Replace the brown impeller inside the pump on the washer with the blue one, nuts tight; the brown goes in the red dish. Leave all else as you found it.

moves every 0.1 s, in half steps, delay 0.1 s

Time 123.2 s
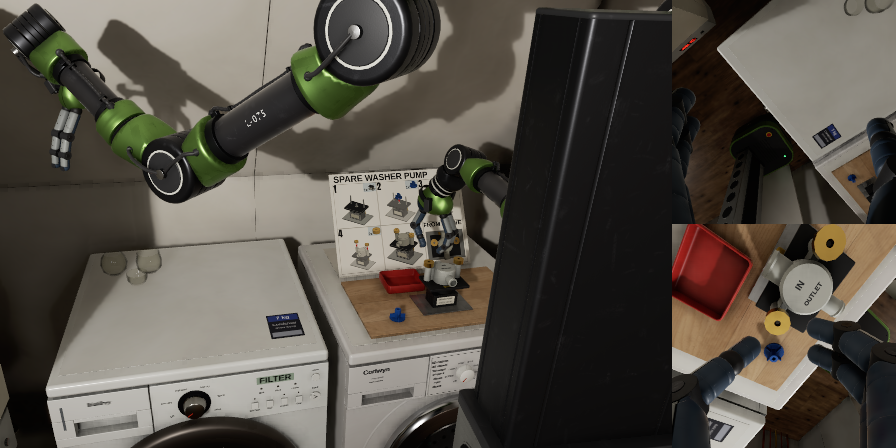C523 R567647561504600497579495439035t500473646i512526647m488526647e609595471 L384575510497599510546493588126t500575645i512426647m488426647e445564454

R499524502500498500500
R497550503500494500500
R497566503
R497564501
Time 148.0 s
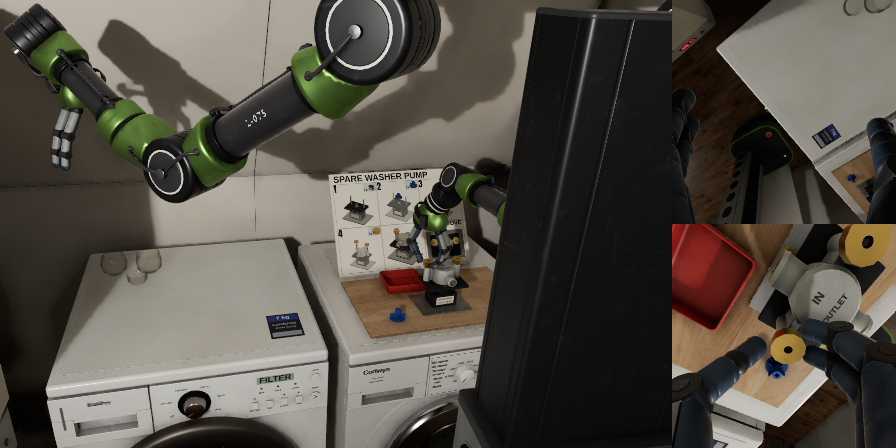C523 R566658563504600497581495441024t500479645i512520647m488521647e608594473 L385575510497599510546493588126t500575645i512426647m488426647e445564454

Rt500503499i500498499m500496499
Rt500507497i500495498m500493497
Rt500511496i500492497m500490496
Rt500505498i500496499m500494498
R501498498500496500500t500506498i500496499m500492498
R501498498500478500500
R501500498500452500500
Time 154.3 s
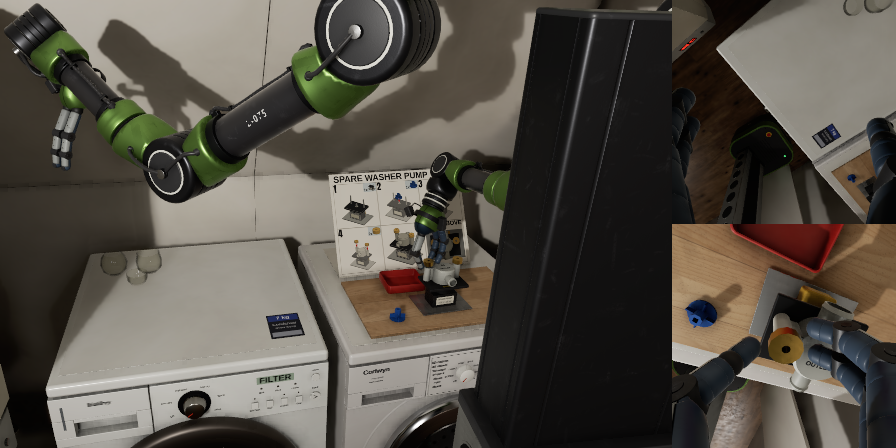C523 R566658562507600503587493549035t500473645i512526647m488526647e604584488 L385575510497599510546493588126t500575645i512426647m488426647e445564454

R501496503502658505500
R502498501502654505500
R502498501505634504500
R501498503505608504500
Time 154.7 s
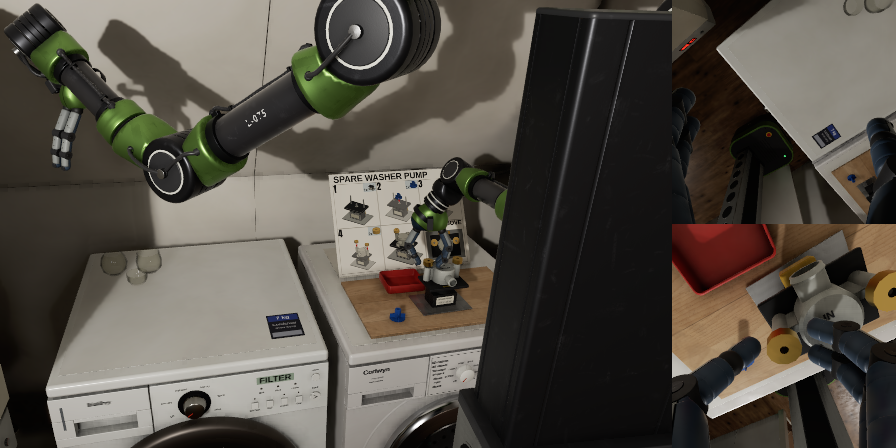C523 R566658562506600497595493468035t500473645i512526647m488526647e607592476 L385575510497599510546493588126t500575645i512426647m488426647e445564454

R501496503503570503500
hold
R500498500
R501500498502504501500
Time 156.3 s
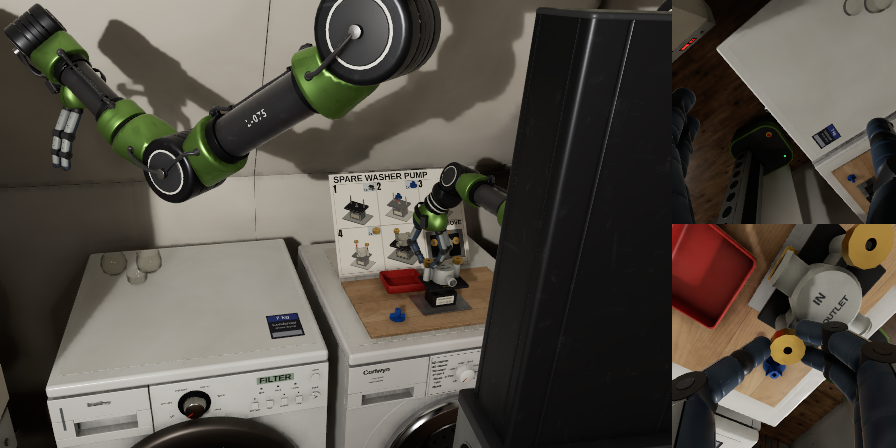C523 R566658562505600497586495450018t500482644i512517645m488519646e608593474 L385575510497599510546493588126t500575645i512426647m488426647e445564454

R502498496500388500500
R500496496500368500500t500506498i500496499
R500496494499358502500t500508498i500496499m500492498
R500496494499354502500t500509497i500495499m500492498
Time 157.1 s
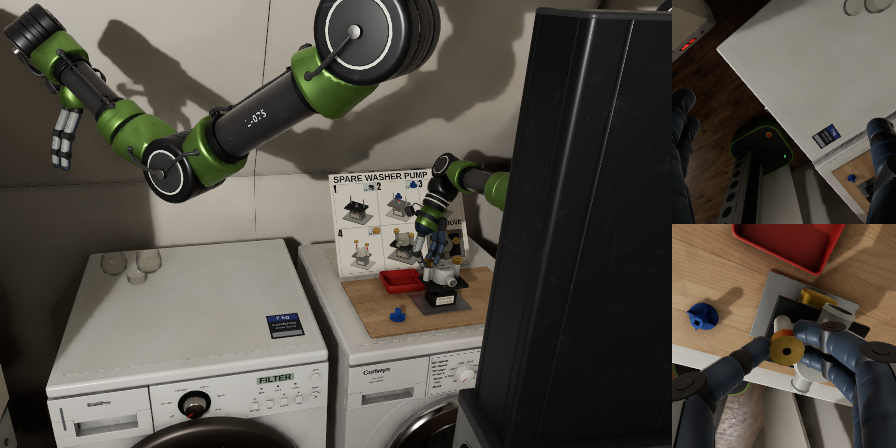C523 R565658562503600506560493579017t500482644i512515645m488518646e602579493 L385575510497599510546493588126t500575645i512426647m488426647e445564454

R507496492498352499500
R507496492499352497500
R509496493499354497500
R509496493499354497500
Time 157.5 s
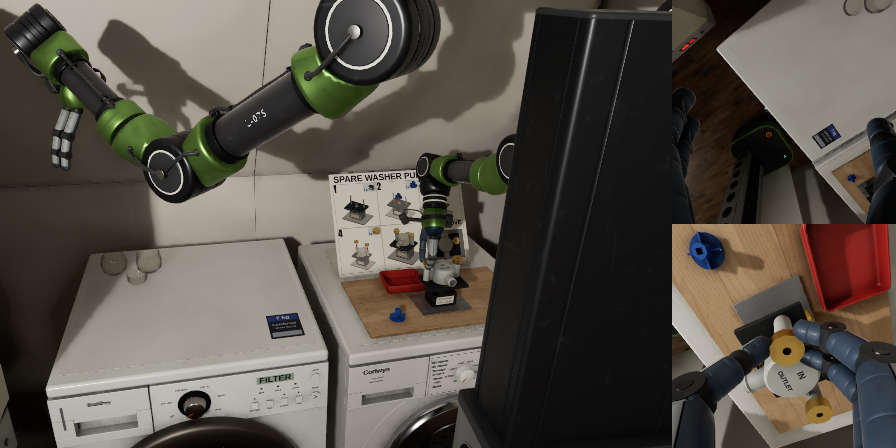C523 R566658561498600507485493599017t500482644i512515645m488518646e595570500 L385575510497599510546493588126t500575645i512426647m488426647e445564454

R511496494500352496500
R510496496500352496500
R510496496500352496500
R512496498500354496500
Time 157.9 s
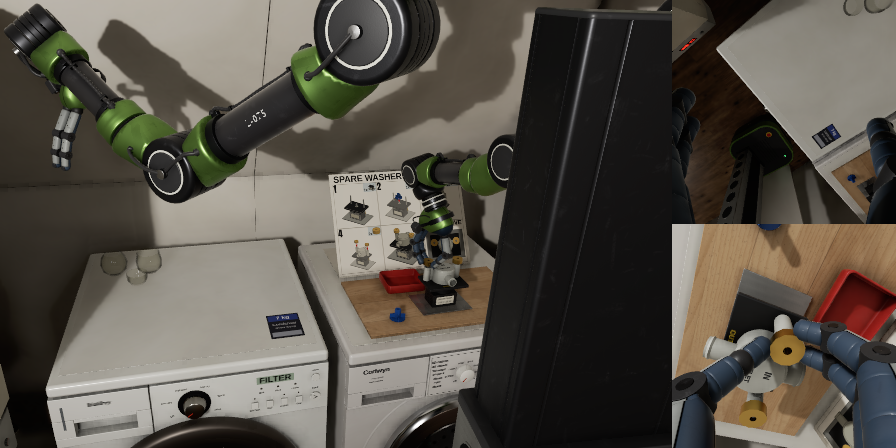C523 R566658561494600504418493557017t500483644i512516645m488518646e592573495 L384575510497599510546493588126t500575645i512426647m488426647e445564454

R509496499502354496500
R509496499502354496500
R508496501502354496500
R508496501502354496500
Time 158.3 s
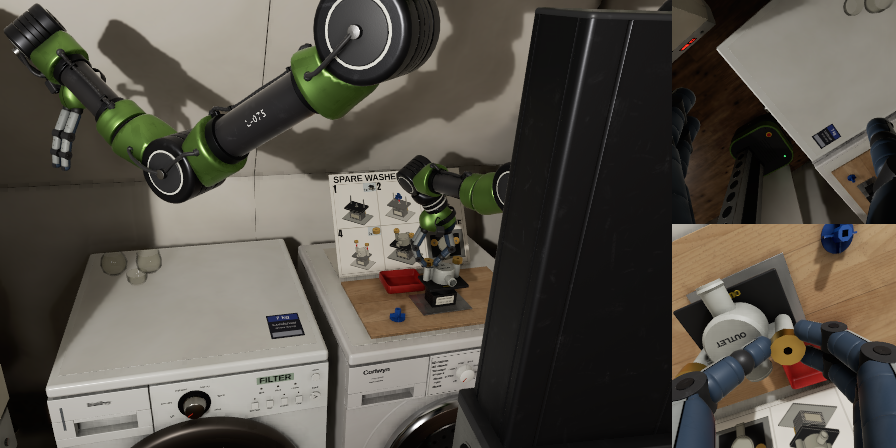C523 R567658562493600499402493481017t500483644i512516645m488519646e594583484 L385575510497599510546493588126t500575645i512426647m488426647e445564454

R506496502503354497500
R504496502503354499500t500509497i500494498m500489496
R504496502503356499500
R504496502503376499500
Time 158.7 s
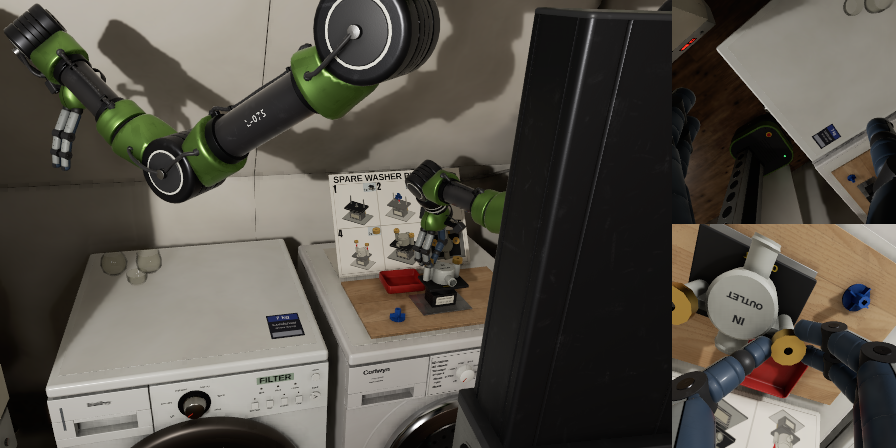C523 R567658562497600494445493417017t500483644i512516645m488519646e600591474 L384575510497599510546493588126t500575645i512426647m488426647e445564454

R504496502504402500500
R502486501504438502500
R503476499502466501500
R503478499
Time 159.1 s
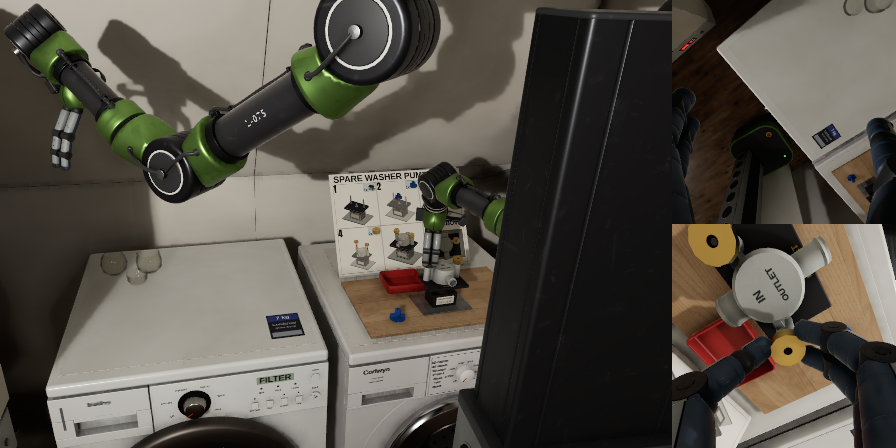C523 R567656563500600495485495401017t500483644i512516645m488519646e603594470 L384575510497599510546493588126t500575645i512426647m488426647e445564454

hold
Rt500505499i500498500m500492498
hold
hold
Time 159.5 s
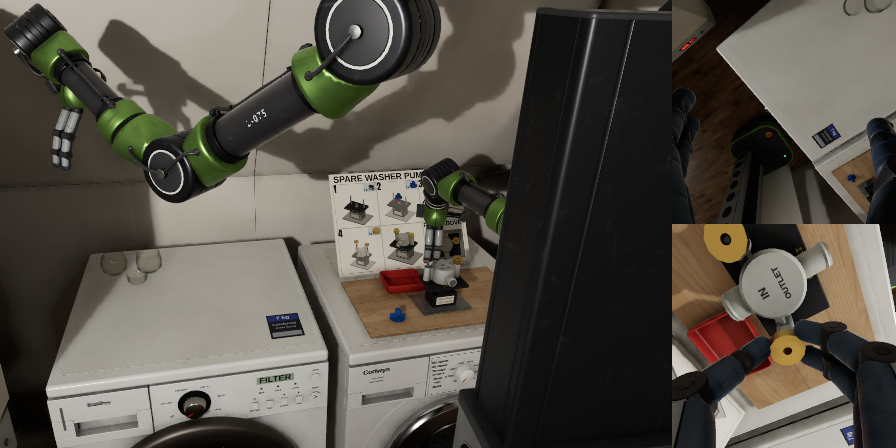C523 R567655563500600495487495401018t500482645i512516646m488519646e604594470 L385575510497599510546493588126t500575645i512426647m488426647e445564454

Rt500506498i500497499
R502494496499502502500
R503480488499510502500
R501468477502526501500
R499470450502554501500
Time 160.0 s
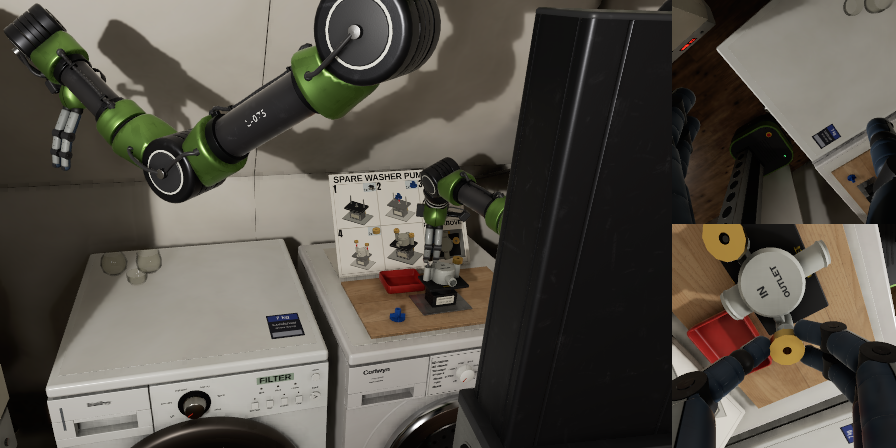C523 R567653562499600494484494401018t500482645i512516645m488519646e604594469 L385575510497599510546493588126t500575645i512426647m488426647e445564454

R496480425500584500500
R496492403500608500500t500507497
R495500396500620500500t500508497i500496499m500491497
R497524402501616498500t500509496i500495498m500490496
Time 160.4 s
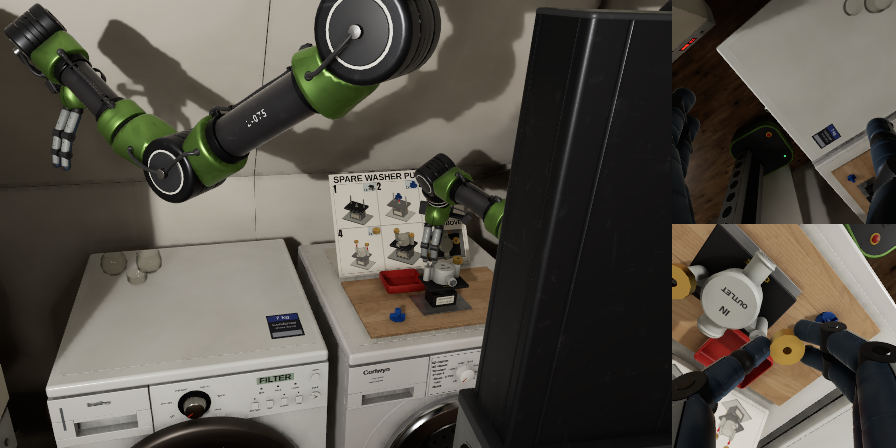C523 R566650551496600496443494418018t500483644i512516645m488519647e603597463 L385575510497599510546493588126t500575645i512426647m488426647e445564454

R498550415501602498500i500494498m500489496
R501578440501570498500t500509497
R501598466501540498500
R502608486t500507498i500496499m500491497
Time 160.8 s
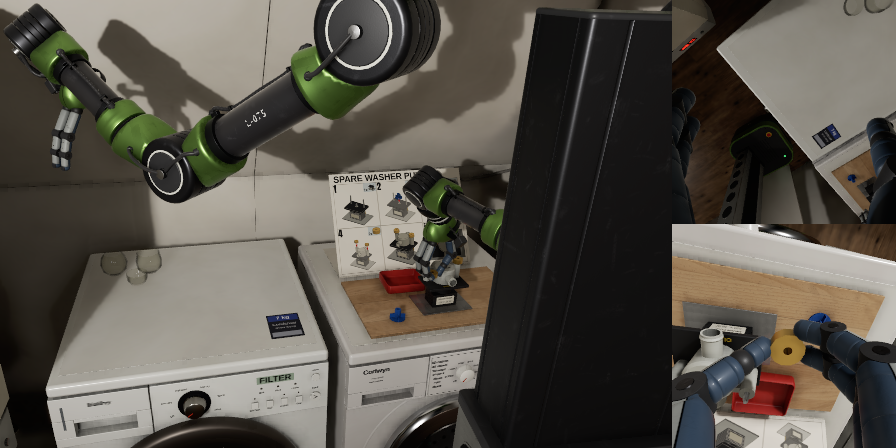C523 R565659538495600499410495456017t500483644i512516645m488519646e602597460 L385575510497599510546493588126t500575645i512426647m488426647e445564454

R502610494t500509497m500490496
R502608494i500495499
R502600494
R502580496i500495498m500490497
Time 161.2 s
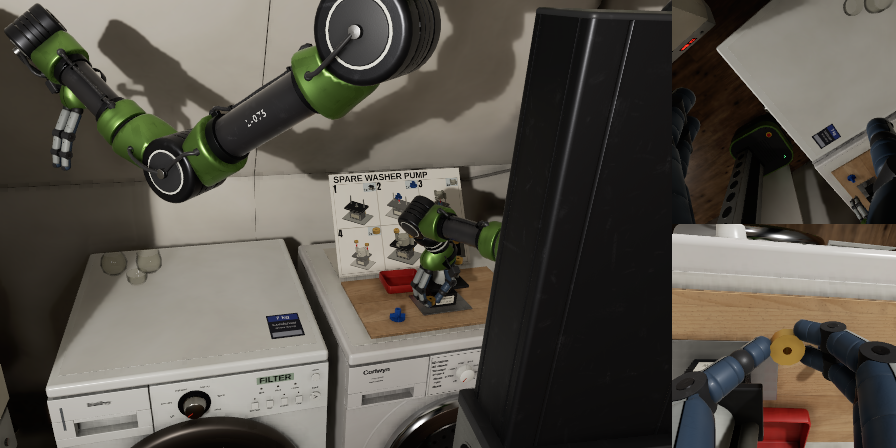C523 R565676537496600499408496460017t500483644i512516646m488518646e600596464 L385575511497599510546493588126t500575645i512426647m488426647e445564454

R503558497
R503532499
hold
Rt500508498i500497499m500491497
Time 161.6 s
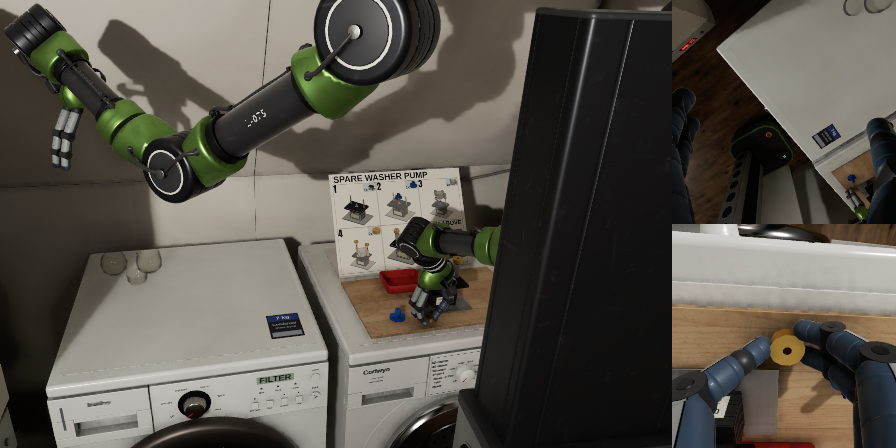C523 R565686537496600499408496460017t500483644i512515645m488518646e598594466 L384575510497599510546493588126t500575645i512426647m488426647e445564454

Rt500505499i500498500m500493498
hold
Rt500507498i500496499m500491497
Rt500506498i500496499m500493498
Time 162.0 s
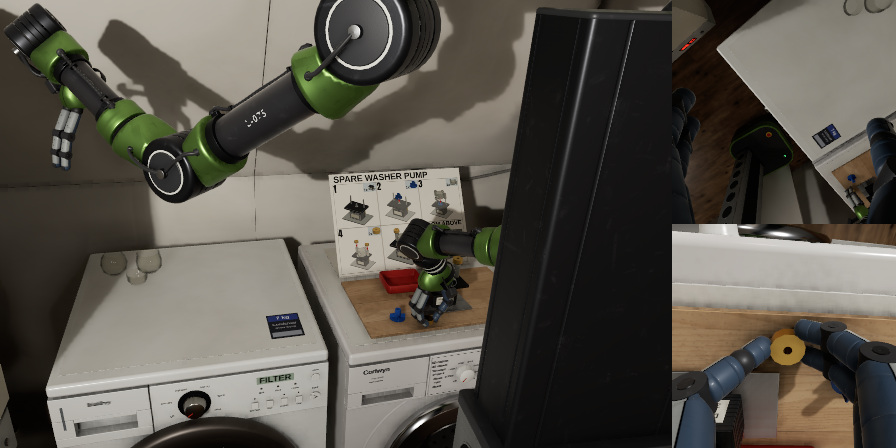C523 R565686537496600499408496460018t500483645i512516646m488519646e598594466 L385575510497599510546493588126t500575645i512426647m488426647e445564454

Rt500502499i500499499m500498499
R501496498t500499500i500501500m500501500
R501490498t500497500i500502500m500502500
R503480499t500496500i500503500m500503500
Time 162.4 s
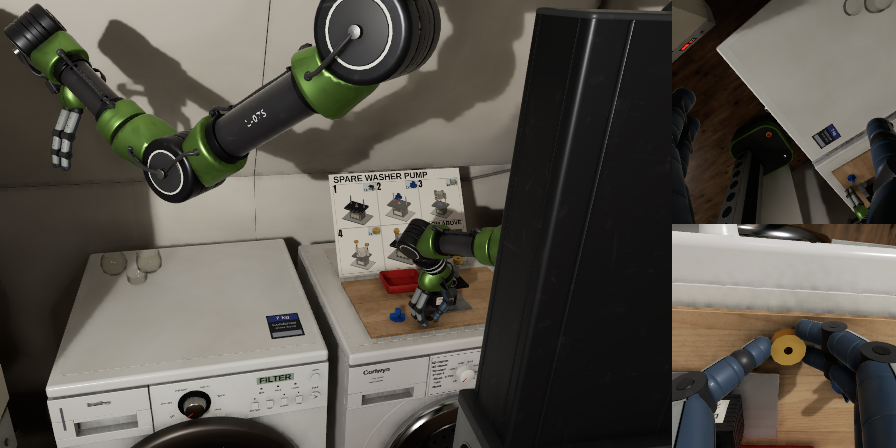C523 R565686537496600499408496460020t500482644i512517646m488521647e598594466 L385575510497599510546493588126t500575645i512426647m488426647e445564454

R503454499t500496500i500505500m500504500
R503424497t500495501i500506501m500504500
R503394497t500496501i500505501
R503374497t500497501
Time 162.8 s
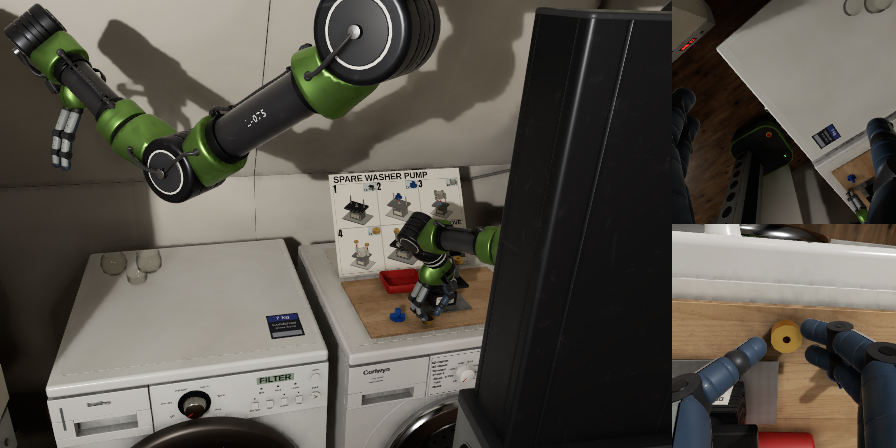C523 R565678537496600500408496460030t500476645i512523646m488525647e601596463 L385575510497599510546493588126t500575645i512426647m488426647e445564454

R505364498499508502500t500498500i500502500
R506364500500520504500
R512390507509550515500t500499500
R518422514521580524500
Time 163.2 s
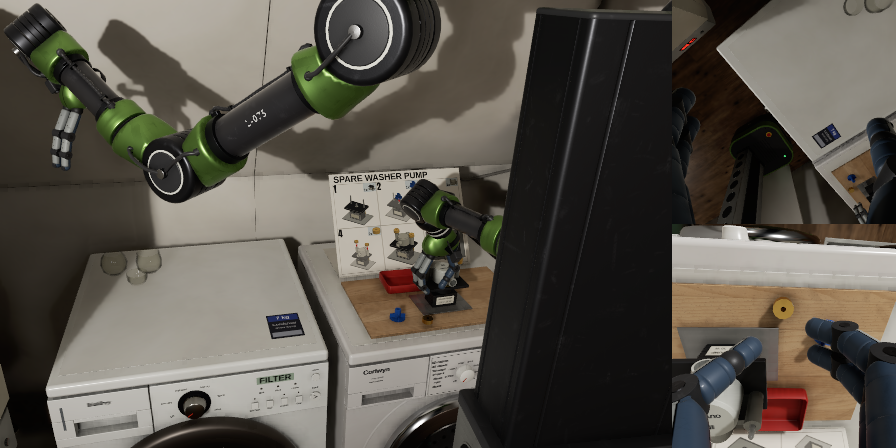C523 R565657538494600501406495466034t500474645i512525647m488525647e603597460 L385575510497599510546493588126t500575645i512426647m488426647e445564454

R524456521528606533500
R527476524529622540500
R531488526526630547500
R530492527522630552500
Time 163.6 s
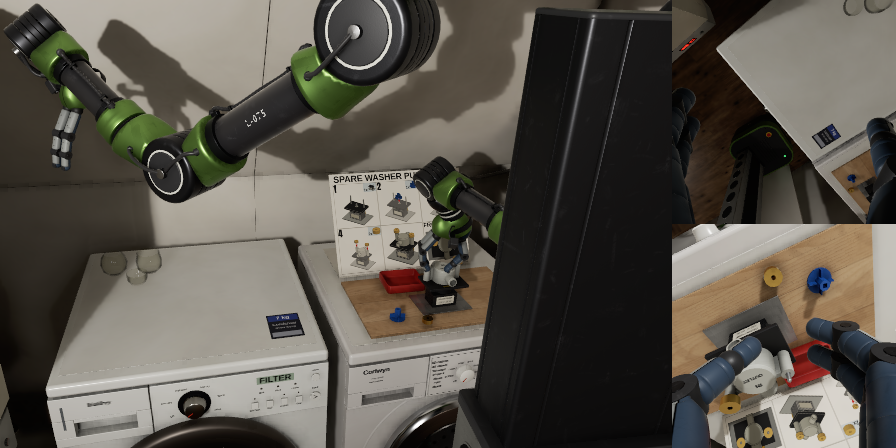C523 R568650542482596522404478519034t500474645i512525647m488525647e607599458 L385575510497599510546493588126t500575645i512426647m488426647e445564454

R530494527512630555500
R527496528501630555500
R526496530488630551500
R528498531478628549500
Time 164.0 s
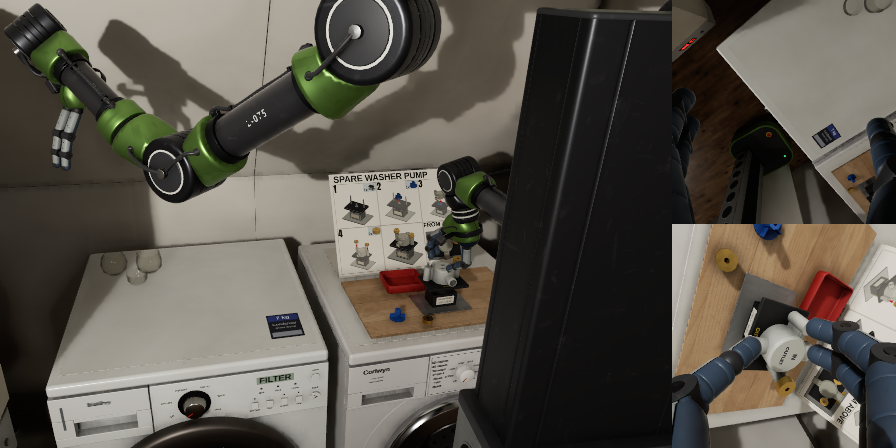C523 R572649547479588544450452572034t500474645i512525647m488525647e611600457 L385575510497599510546493588126t500575645i512426647m488426647e445564454

R528498533468628545500
R528496533465630542500
R526496532461630538500
R526498532458632535500
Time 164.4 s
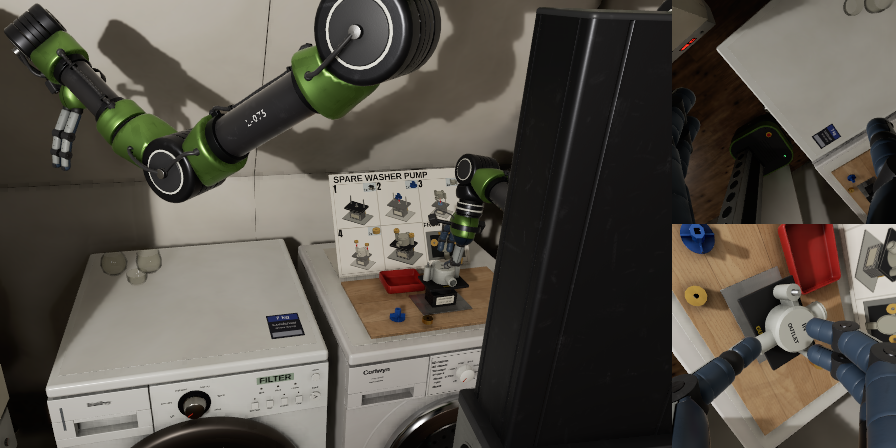C523 R576649553488590542521461590034t500474645i512525647m488525647e613598464 L385575510497599510546493588126t500575645i512426647m488426647e445564454

R524498531461634532500
R524500531466634529500
R525500530470634525500
R524500531474636522500
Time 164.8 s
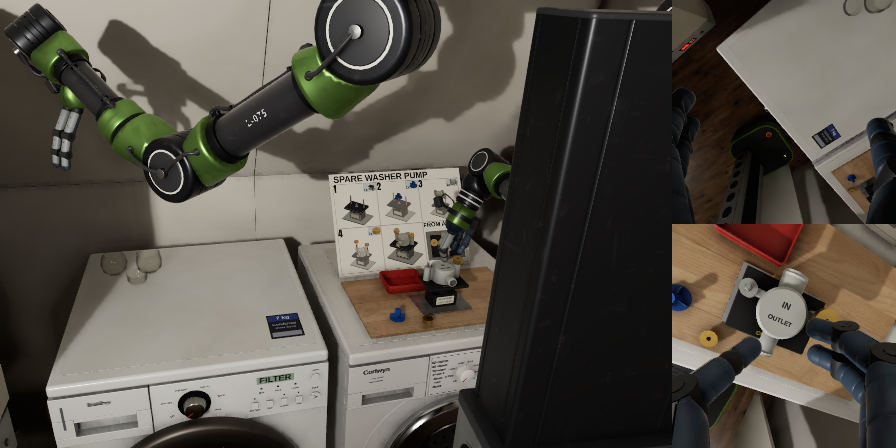C523 R580649558498596527582486556034t500474645i512525647m488525647e615597468 L385575510497599510546493588126t500575645i512426647m488426647e445564454

R524502531475636518500
R523502533477636514500
R523502533477634510500
R521504533477630508500
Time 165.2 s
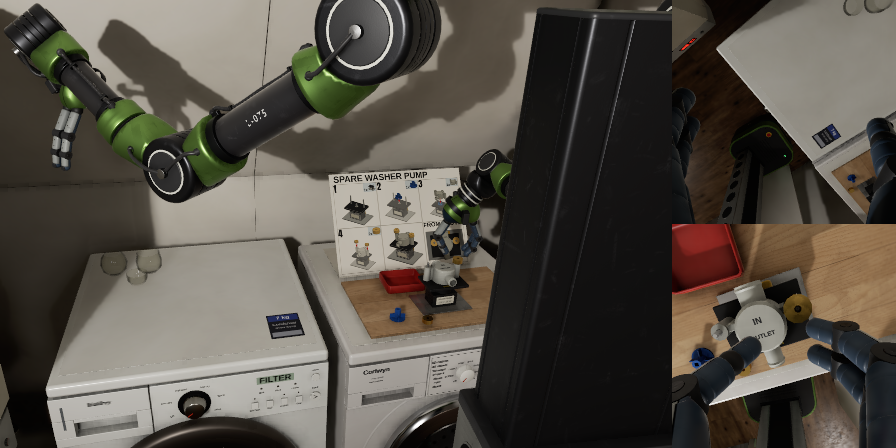C523 R584650563505599511599497486034t500474645i512525647m488525647e615596469 L385575510497599510546493588126t500575645i512426647m488426647e445564454

R517510527480608507500
R512514518485582505500
R509512510492550503500
hold
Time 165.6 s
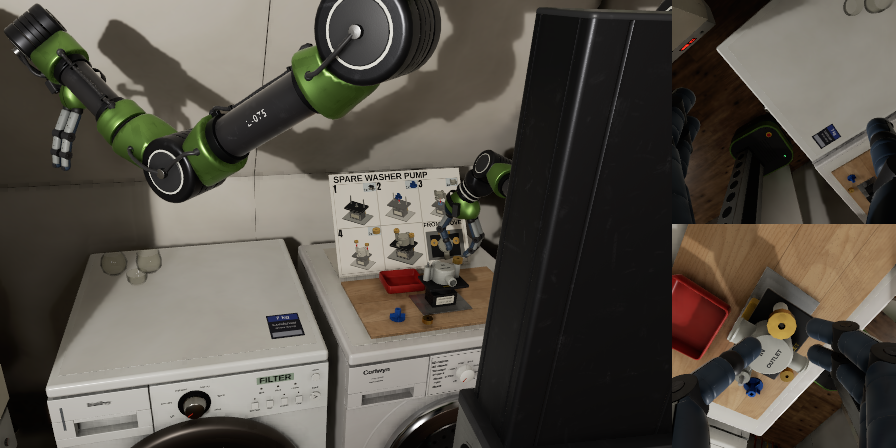C523 R586652567504600497576495435034t500474645i512525647m488525647e614595472 L385575510497599510546493588126t500575645i512426647m488426647e445564454

hold
hold
hold
hold
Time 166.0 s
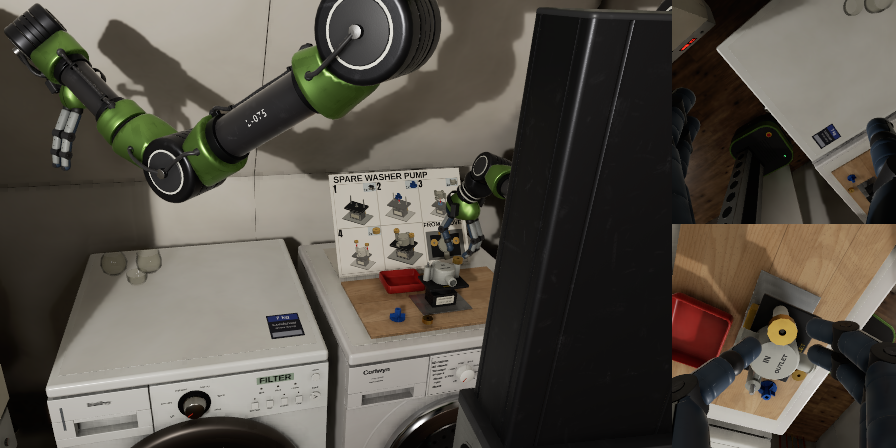C523 R586652567503600496571495429034t500474645i512525647m488525647e614595472 L385575510497599510546493588126t500575645i512426647m488426647e445564454

R502512501
R502524505
R502532505
R502532505
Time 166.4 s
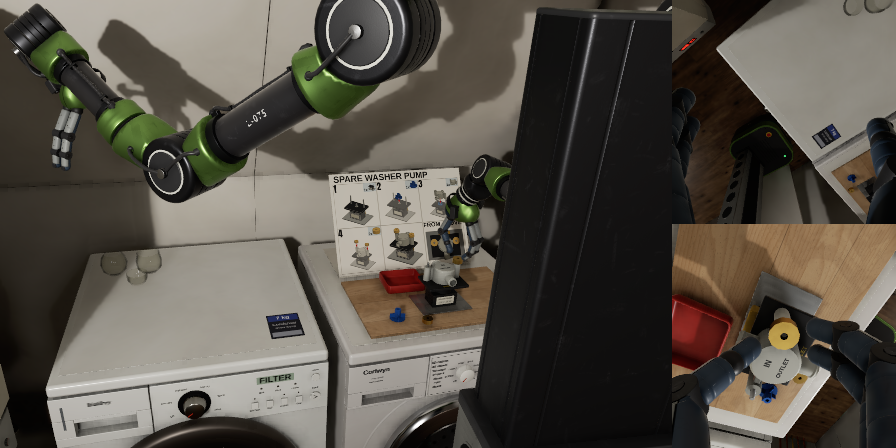C523 R586655568504600496571495430034t500474645i512525647m488525647e614594473 L385575510497599510546493588126t500575645i512426647m488426647e445564454

R503524503
hold
R503504499
hold
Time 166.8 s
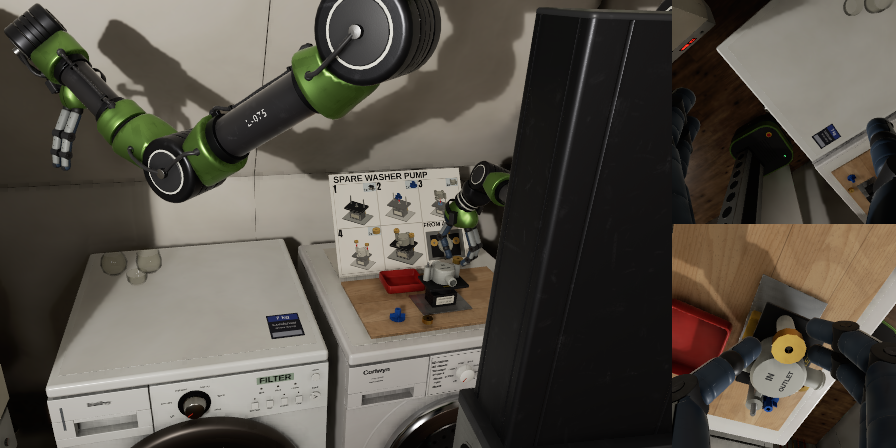C523 R586658569504600496571495430034t500474645i512525647m488525647e614594474 L385575510497599510546493588126t500575645i512426647m488426647e445564454

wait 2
Rt500504500i500496500m500495500
Rt500505500i500495500
Rt500505500i500495500m500495500
Rt500505500i500495500m500495500
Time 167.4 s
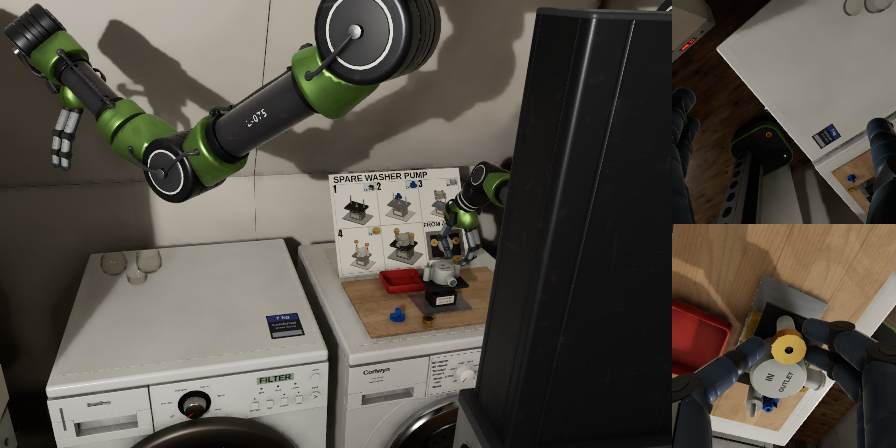C523 R586658569504600496571495430026t500478645i512521647m488522647e614594473 L385575510497599510546493588126t500575645i512426647m488426647e445564454

Rt500503499i500497499m500496499
Rt500514494i500489496m500487495
Rt500524488i500481492m500479491
Rt500518492i500487495m500483493
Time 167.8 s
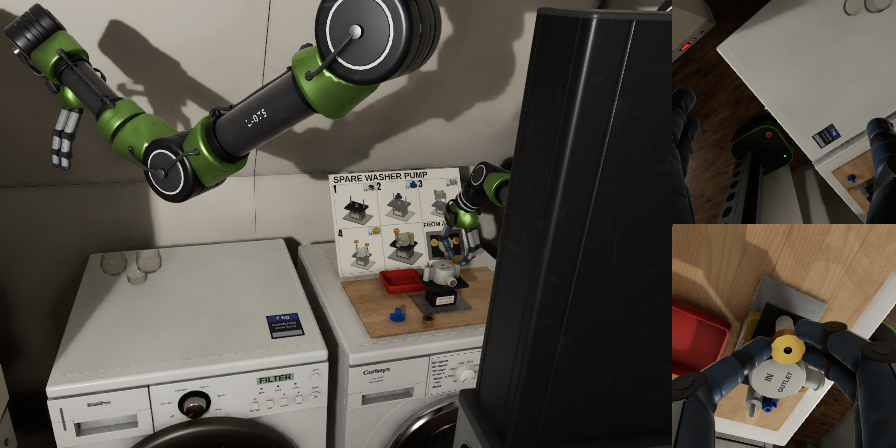C523 R586659569504600496571495430016t500484643i512515645m488519646e614594473 L385575510497599510546493588126t500575645i512426647m488426647e445564454

R501496498500496500500t500514494i500491497m500484495
R501496498500476500500m500484494
R499498497500452500500t500514494
R500498496500418500500
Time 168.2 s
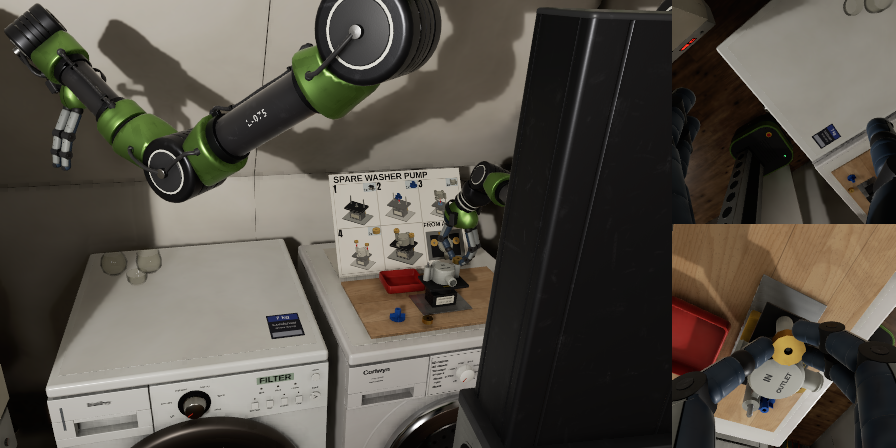C523 R586659569504600496578494437016t500484643i512515645m488520646e614594475 L385575510497599510546493588126t500575645i512426647m488426647e445564454

R498498495500388500500
R499498493499368502500
R499498493499358502500t500515494i500490496m500483494
R499498491499354502500t500518492i500487495m500481493
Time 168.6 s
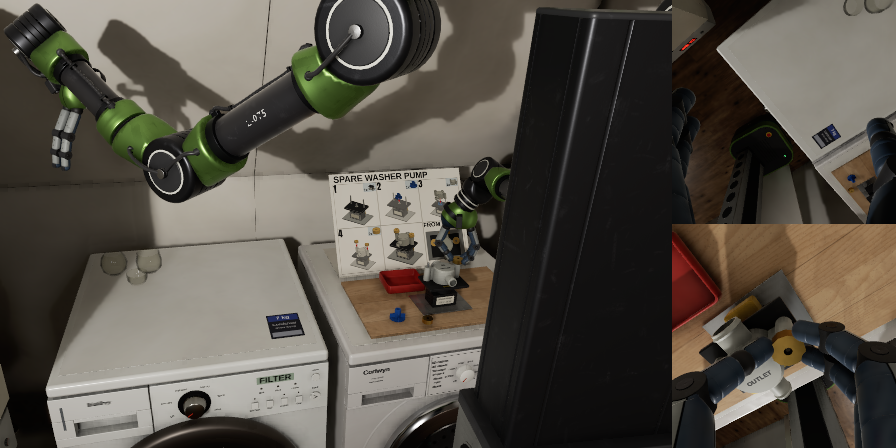C523 R586659568507600500600493497016t500484643i512514645m488519646e614589483 L384575510497599510546493588126t500575645i512426647m488426647e445564454

R502498490499354502500t500521490i500486494m500479492
R502498490498354504500t500522489i500485493m500478491
R505498489497354501500i500486494
R506496490497354501500
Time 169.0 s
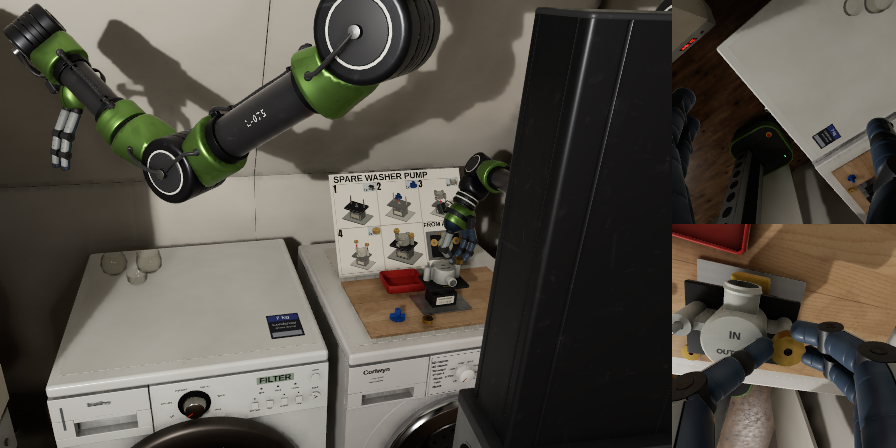C523 R585659567504600505571494570015t500484643i512513644m488519646e611580494 L384575510497599510546493588126t500575645i512426647m488426647e445564454

R508496490498354499500
R508496490498354499500
R508496490498354499500
R509496493499352497500
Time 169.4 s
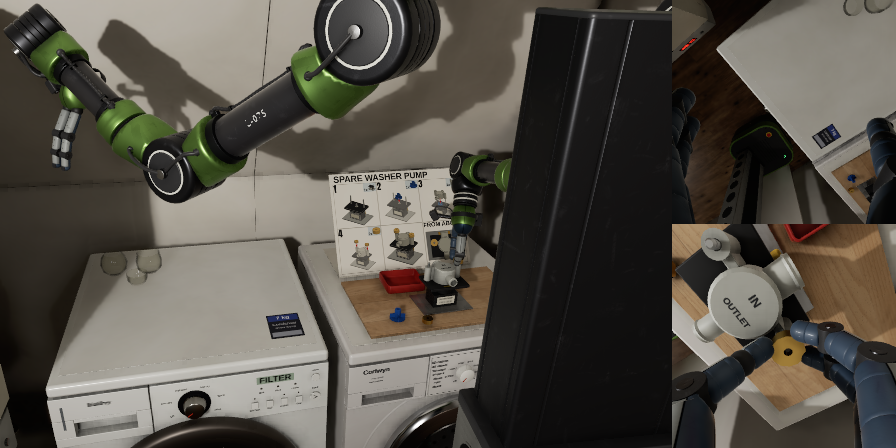C523 R586659567499600507500493600015t500484643i512513645m488519646e606572501 L384575510497599510546493588126t500575645i512426647m488426647e445564454

R509496495499352497500
R510496496499352497500
R508498497499354497500
R508496497500354496500
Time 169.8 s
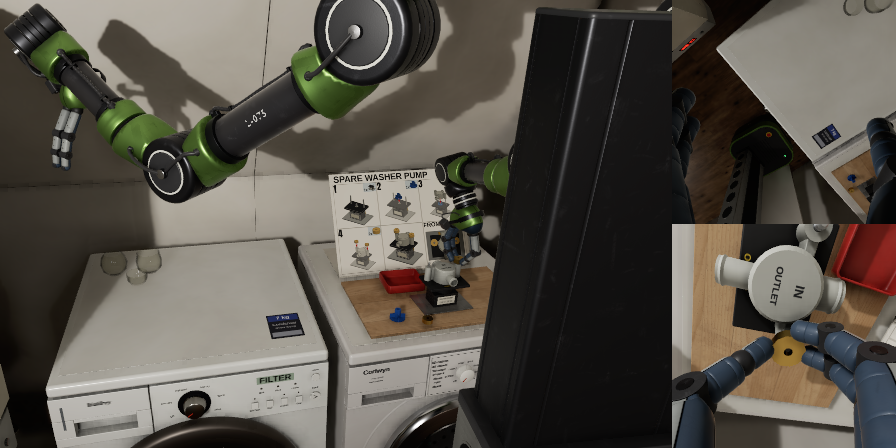C523 R587659567495600504428493569015t500484643i512513645m488519646e602575497 L385575510497599510546493588126t500575645i512426647m488426647e445564454

R507496499500354496500
R506496500502354496500
R504496500501352498500
R504496502501352498500
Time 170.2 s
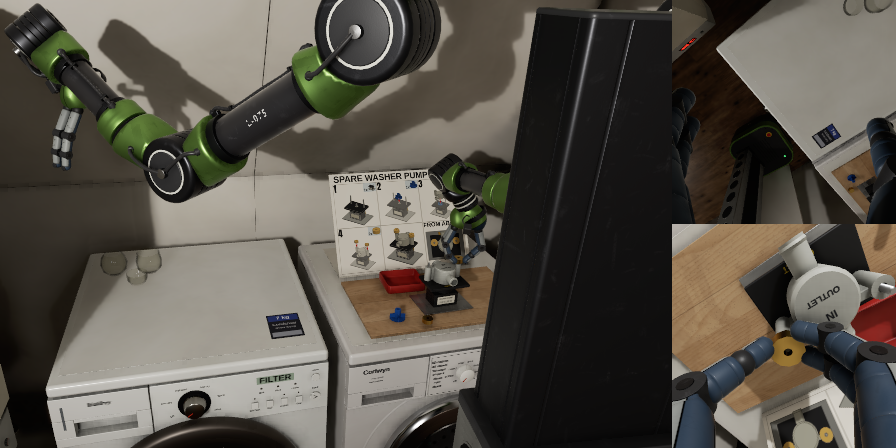C523 R588659567494600499400494497015t500484643i512513645m488519646e603584487 L385575511497599510546493588126t500575645i512426647m488426647e445564454

R502498501503352499500
R501498503503352499500t500521490
R501496503504356500500
R501496503504376500500
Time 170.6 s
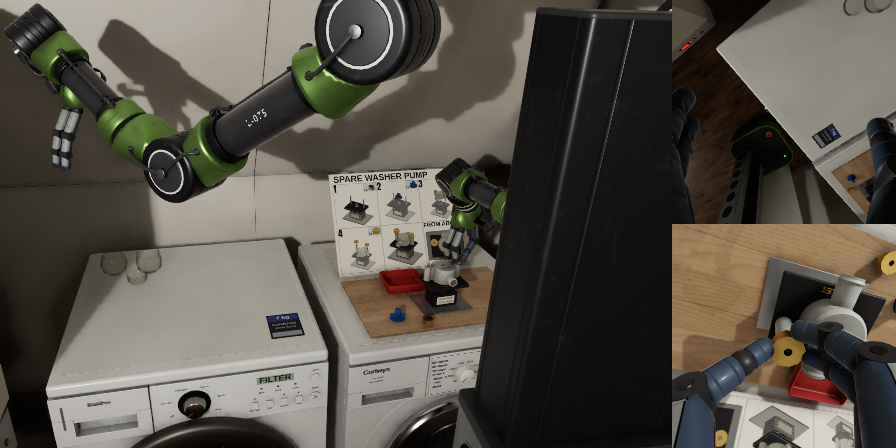C523 R588659568496600494433493426015t500484643i512513645m488519646e607592476 L385575510497599510546493588126t500575645i512426647m488426647e445564454

R501496503504402500500
R499496502504438502500
R500496500504466502500
hold
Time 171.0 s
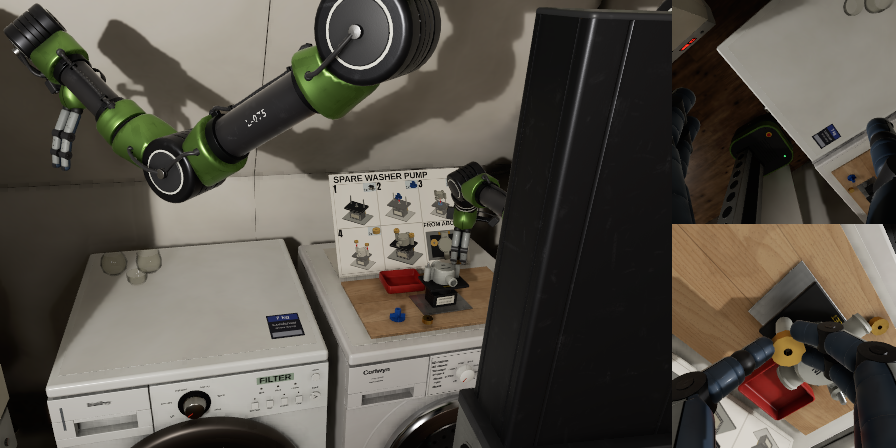C523 R588659568499600494470494405015t500484643i512513645m488519646e610594472 L384575510497599510546493588126t500575645i512426647m488426647e445564454

Rt500515494i500491496m500482493
Rt500513495i500493497m500484494
hold
Rt500510496i500494498m500488496
R503498499499502502500t500504499i500498500m500496499
R503498499499510502500t500499500i500501500m500501500
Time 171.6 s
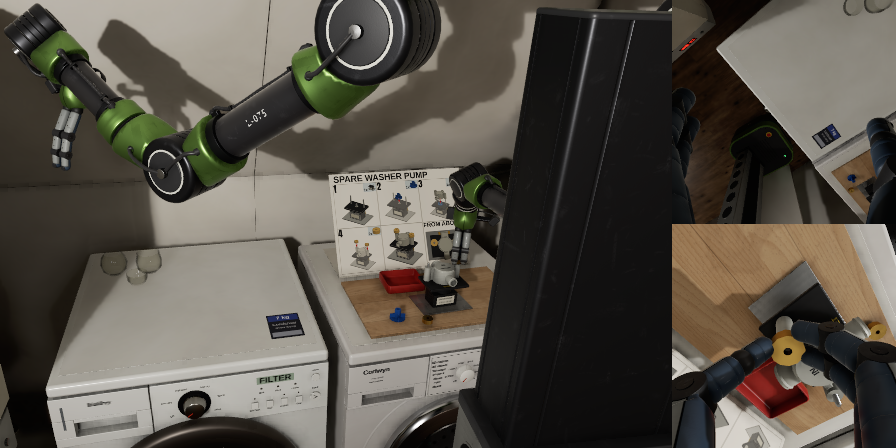C523 R588658568499600495472495404016t500483643i512514645m488519646e610595471 L385575510497599510546493588126t500575645i512426647m488426647e445564454

R503498497500530500500t500498500i500502500m500502500
R502496496500554500500t500497500i500503500m500503500
R502496494500590500500t500496500i500504500m500503500
R502494494500622500500t500494501i500507501m500504500
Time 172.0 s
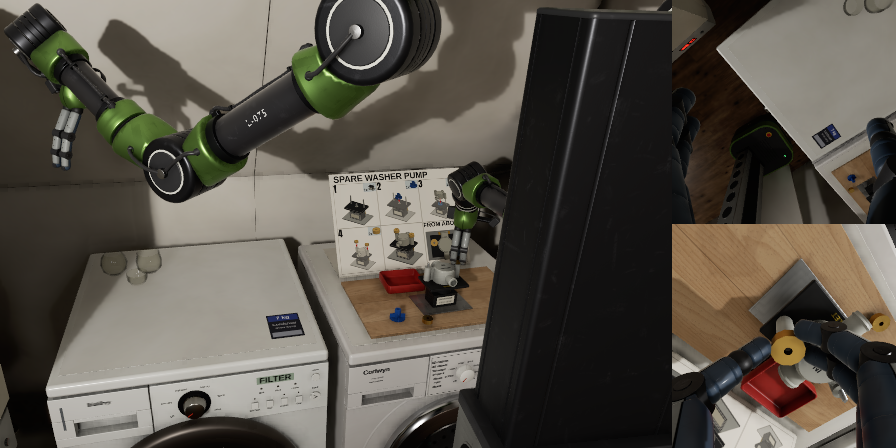C523 R588658568497600495455494411022t500480644i512517645m488523647e608593473 L385575510497599510546493588126t500575645i512426647m488426647e445564454

R502496494500642500500t500494501i500507501m500502500
R503496497501652498500i500506501m500501500
R502496494499656497500t500497501
R502496494499658497500
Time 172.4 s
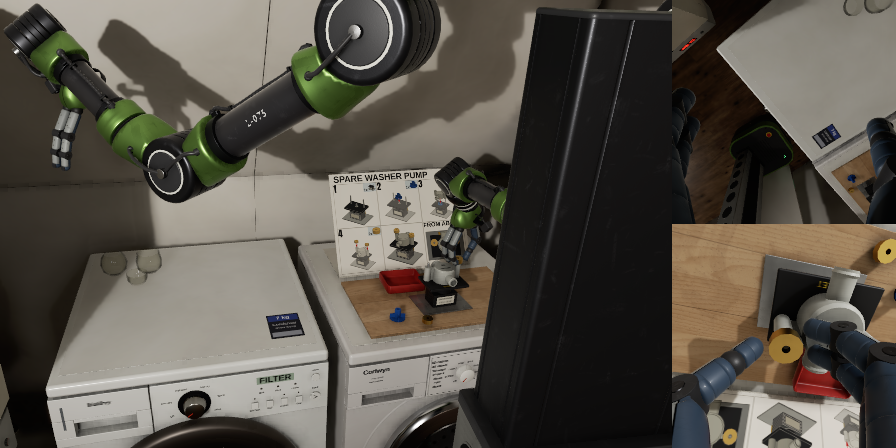C523 R587658567493600498406493466033t500474645i512524646m488525647e604587483 L384575510497599510546493588126t500575645i512426647m488426647e445564454

R502496494498658499500
R501496492498658499500
R501496492496658498500
R501496492496658498500
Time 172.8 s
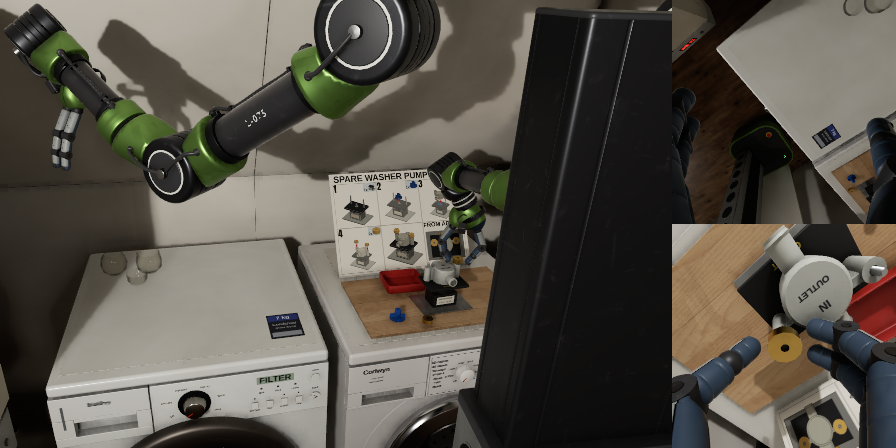C523 R586658567494600504413493549035t500473645i512525646m488525647e601577495 L385575510497599510546493588126t500575645i512426647m488426647e445564454

R500494494496658500500m500501500
R500494496497658501500
R500494496497658503500
R499496497497658503500
